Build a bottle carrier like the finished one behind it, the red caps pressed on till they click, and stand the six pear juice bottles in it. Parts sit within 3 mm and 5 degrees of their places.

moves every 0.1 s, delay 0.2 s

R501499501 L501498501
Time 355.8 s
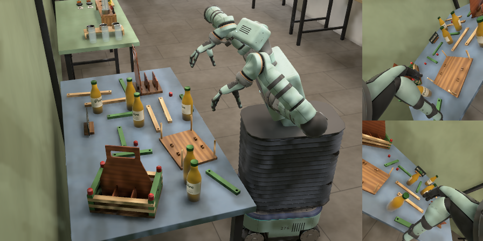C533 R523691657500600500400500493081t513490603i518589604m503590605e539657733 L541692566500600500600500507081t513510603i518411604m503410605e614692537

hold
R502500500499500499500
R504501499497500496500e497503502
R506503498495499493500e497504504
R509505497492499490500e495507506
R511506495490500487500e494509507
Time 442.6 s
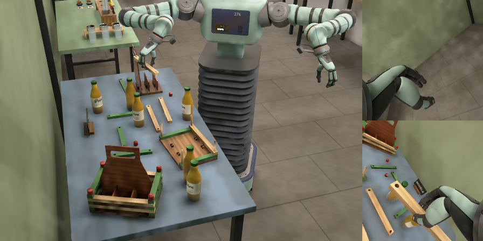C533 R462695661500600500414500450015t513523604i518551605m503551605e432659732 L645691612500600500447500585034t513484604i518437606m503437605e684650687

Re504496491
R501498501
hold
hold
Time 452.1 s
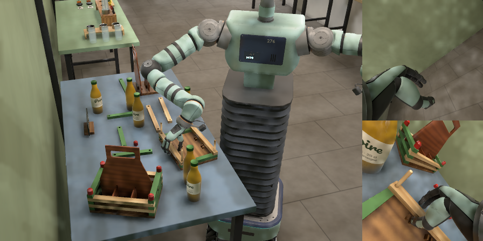C533 R490746571500600504410502456033t513516604i518562605m503562605e466687638 L670691525500600500447500585034t513484604i518437606m503437605e709650600

R500471501499499499500 L470492497500506500500
R499462501 L459494496500508500500
R500455501500498500500 L451496495500510500500
R501451500499498501500 L448497495500511500500
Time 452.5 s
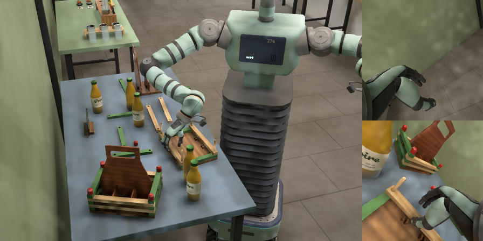C533 R490739571501600503410502456034t513516604i518562605m503562605e464683638 L662689524500600500452500588043t513488604i518433606m503433605e706652595

R502450500499498500500 L447499495499511500500
R503451501499498500500 L447499495499511500500
R504455500 L447500495500511501500
R507459499500499500500 L447500495500511501500
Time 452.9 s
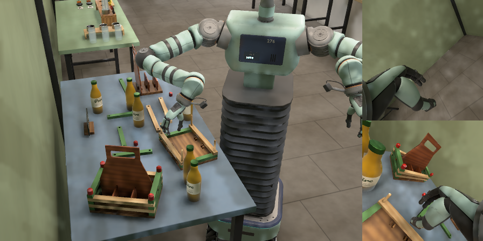C533 R490718571500600501412501453034t513516604i518562605m503562605e461672637 L640688521501600500466500594044t513489604i518433606m503432605e694658582

R512466497500498500500 L447501495500511500500
R516474495 L447501495499511500500e459513481
R516481495499499500500e507481485 L447502495499510501500
R515487496 L448502494500510501500
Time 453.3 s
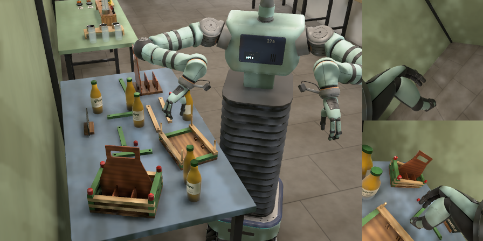C533 R494701570500600501413500451034t513516604i518562605m503562605e461660634 L616689518501600501482500598044t513489604i518433606m503432605e678662571

R509492499 L448502494500511501500
L448502495499511501500
L447503495499511501500
L448503495499511501500
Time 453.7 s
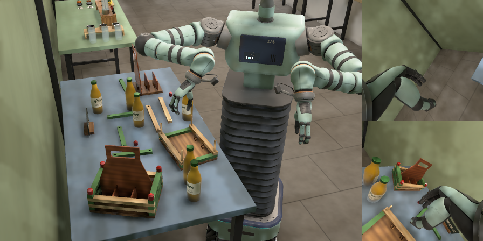C533 R499695568500600500413500450034t513516604i518562605m503562605e463654629 L593690515501600501498499600044t513489604i518433606m503432605e659666565

L452504495499510501500
L457505495499509501500
L462505495499508501500
L468506496499507501500
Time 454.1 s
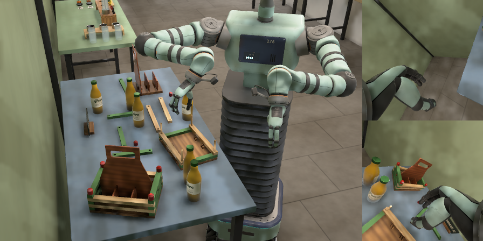C533 R499695568500600500413500450034t513516604i518562605m503562605e463654629 L569692513501600501514499599044t513489604i518432606m503432605e640666563

L476508497499506501500
L483508498499505501500
L492505499
L499501500
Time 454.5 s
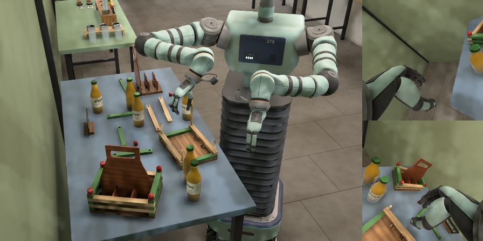C533 R499695568500600500413500450034t513516604i518562605m503562605e463654629 L554696511501600500525500597044t513489604i518432606m503432605e627666565

hold
hold
hold
hold
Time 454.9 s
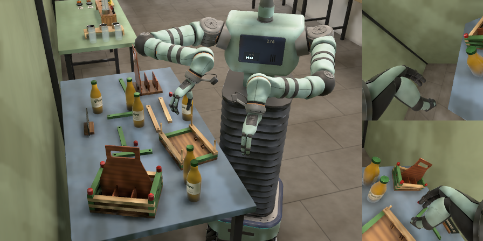C533 R499695568500600500413500450034t513516604i518562605m503562605e463654629 L552697510500600500527500596044t513489604i518432606m503432605e624667565

R502498500 L502499501
R503498500 L503499501
hold
hold
L502498501
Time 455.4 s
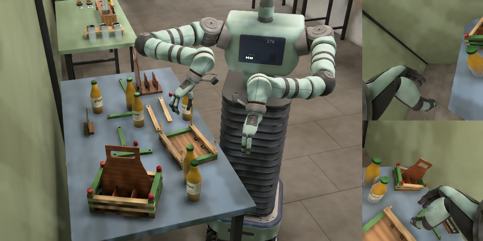C533 R499695568500600500413500450034t513516604i518562605m503562605e463654628 L552698510500600500527500596044t513489604i518432606m503432605e625667565

hold
B500500497
B502501488
B504502474
B505502460
B506503448
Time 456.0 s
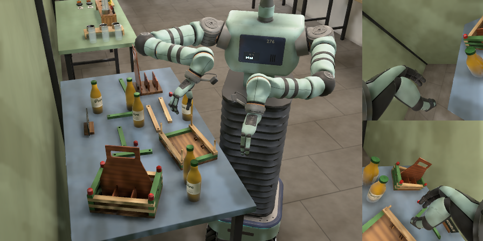C533 R498695569500600500413500451034t513516604i518562605m503562605e463654630 L550697510500600500528500596044t513489604i518432606m503432605e624667565

R500499502 B508504439
B509504432
B510504429
B510504429
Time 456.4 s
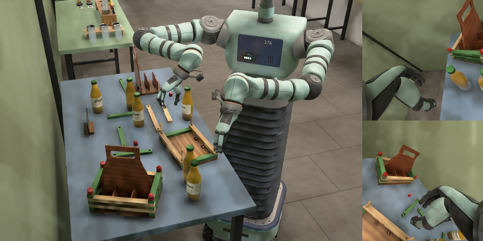C533 R485695581500600500406500465034t513516604i518562605m503562605e459654646 L527698515500600500542500591044t513489604i518432606m503432605e608667558

B509504432
B508503438
B507503447
B505502458
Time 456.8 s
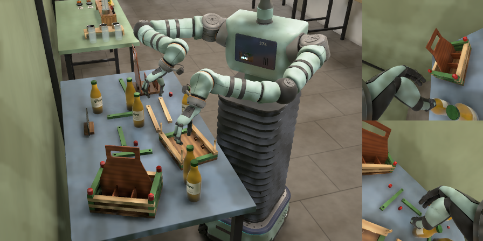C533 R469696600500600500401500486034t513516604i518562605m503562605e458654670 L497698527500600500561500579044t513489604i518432606m503432605e585667552

B503501471
B502501486
B501501492
B501502485
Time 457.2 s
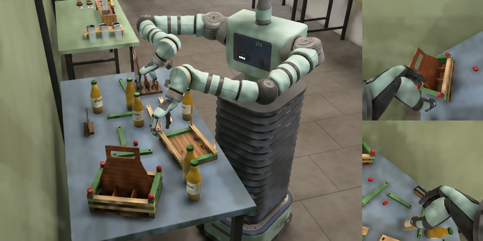C533 R462696615500600500400500500034t513516604i518562605m503562605e461654686 L479698539500600500571500570044t513489604i518432606m503432605e570667550

B502504470
B504505456
B505506445
B506508436
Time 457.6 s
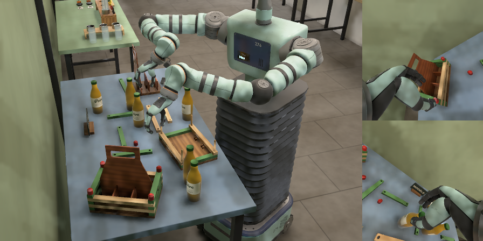C533 R461695620500600500400500505034t513516604i518562605m503562605e463654691 L474698543500600500575500567044t513489604i518432606m503432605e565667551

B506508430
B506508428
B506508429
B506508433
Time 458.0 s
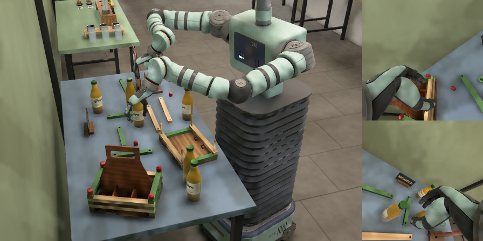C533 R456696641500600500403500523034t513516604i518562605m503562605e472654710 L455698563500600500586500551044t513489604i518432606m503432605e546667553

B505507441
B504506451
B503504463
B502502477
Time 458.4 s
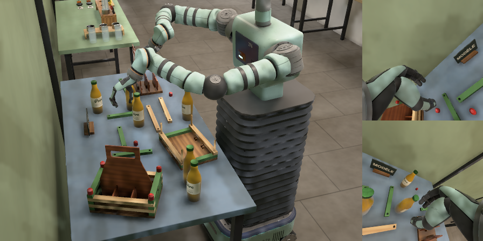C533 R457696664500600500410500543034t513516604i518562605m503562605e486654729 L440698588500600500594500533044t513489604i518432606m503432605e527667560

hold
hold
hold
hold
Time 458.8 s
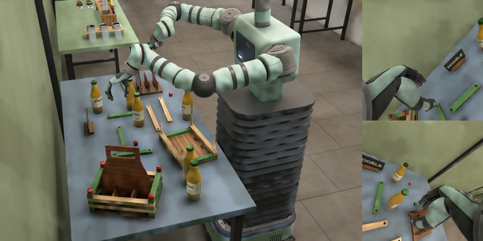C533 R458696673500600500413500549034t513516604i518562605m503562605e492654735 L435698598500600500597500526044t513489604i518432606m503432605e520667563

hold
hold
L501499500
L500505500
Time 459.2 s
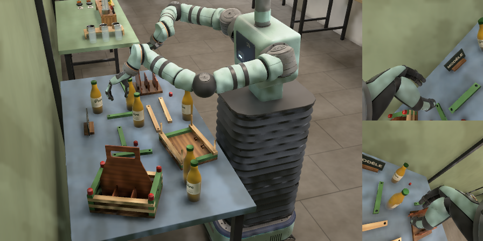C533 R458695673500600500413500549034t513516604i518562605m503562605e492654735 L435698598500600500597500526044t513489604i518432606m503432605e520667563

L499513501
L499525502
L500536501
L500544500
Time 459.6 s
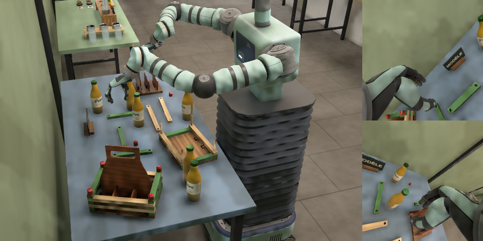C533 R458695673500600500413500549034t513516604i518562605m503562605e492654735 L434702598500600500597500526044t513489604i518432606m503432605e520668564

L501547500500501500500
L502545499
L502541500
L502536499
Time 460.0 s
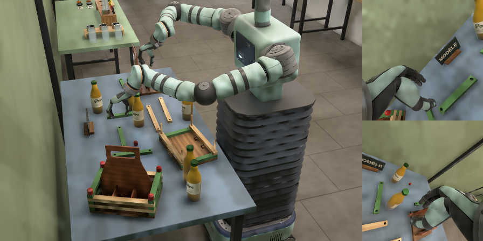C533 R458696673500600500413500549034t513516604i518562605m503562605e492654735 L434725599500600500597500525044t513489604i518432606m503432605e522679568

L502531499
L501525499
L501520500
L502511500
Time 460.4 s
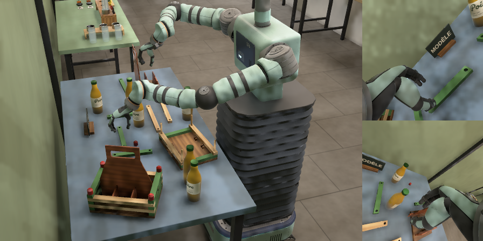C533 R458695673500600500413500549034t513516604i518562605m503562605e492654735 L434738599500600500597500525044t513489604i518432606m503432605e523684571

hold
hold
hold
hold
hold
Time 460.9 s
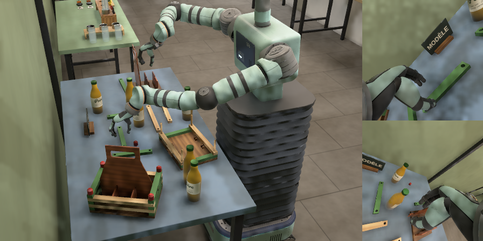C533 R458695673500600500413500549034t513516604i518562605m503562605e492654735 L434743599500600500597500525044t513489604i518432606m503432605e523686573

hold
L502506499501500500500t500494500i500505500m500505500
L503514499
L503517499i500505500m500505500
L503516499t500496500i500506500m500505500
L502512499t500496500i500507500m500505500
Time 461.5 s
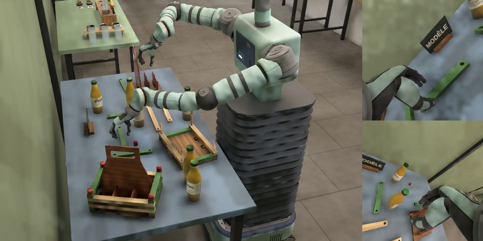C533 R458696673500600500413500549034t513516604i518562605m503562605e492654735 L434746599500600500597500525037t513485604i518436606m503436605e524687574

L502508499i500507500m500505500
Lt500496500i500507500m500505500
Lt500496500i500507500m500505500
Lt500496500i500507500m500505500
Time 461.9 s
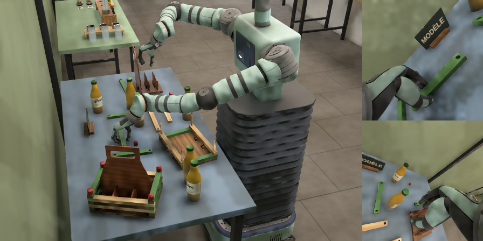C533 R458696673500600500413500549034t513516604i518562605m503562605e492654735 L434753599500600500597500525026t513481604i518443606m503441605e524689578

Lt500496500i500507499m500505500
L502498500t500501500i500502499m500505500
Lm500505500
Lm500506500
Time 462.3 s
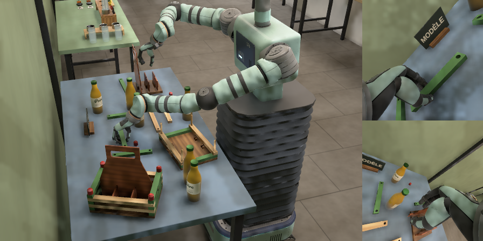C533 R458695673500600500413500549034t513516604i518562605m503562605e492654735 L434753599500600500597500525018t513479605i518449606m503447605e524689578

Lt500493499i500504499m500501499
Lt501486497i500508498m500501498
Lt501480495i499511497m500503498
Lt502481495i499512496m500505498
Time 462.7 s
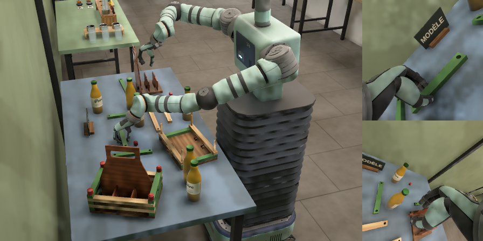C533 R458696673500600500413500549034t513516604i518562605m503562605e492654735 L434753599500600500597500525017t513481605i518450605m503451606e524689578

Lt502483495
Li500510496m501506497
Lt503483495
hold
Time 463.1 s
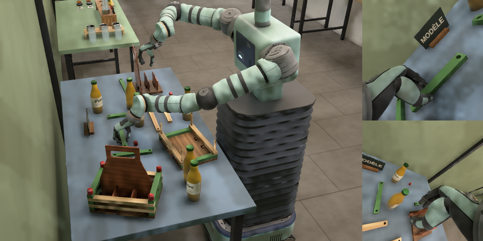C533 R458696673500600500413500549034t513516604i518562605m503562605e492654735 L434753599500600500597500525015t513478605i518450606m503450605e524689578

Lt502483495m500505498
hold
hold
hold
hold
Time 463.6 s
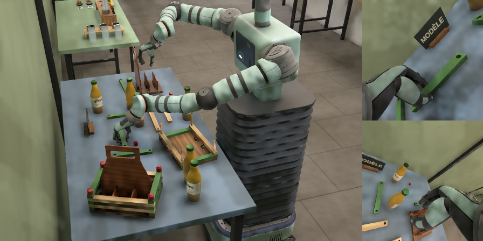C533 R458696673500600500413500549034t513516604i518562605m503562605e492654735 L434753599500600500597500525015t514478605i519450606m503450605e524689578

L502488499
L502477499e498492486
L504465498e498489480
L506458497e499488478
L508461497500503500500
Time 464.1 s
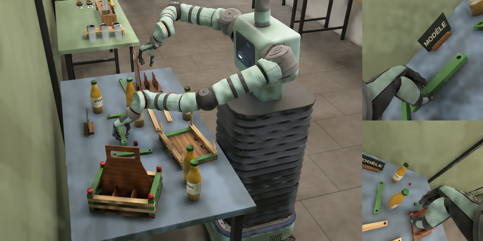C533 R458696673500600500413500549034t513516604i518562605m503562605e492654735 L434747599500600500597500525015t514478605i519450606m503450605e524687574

L509470497500507500500
L511476495500511500500
L514479494500514500500
L518484491501517500500
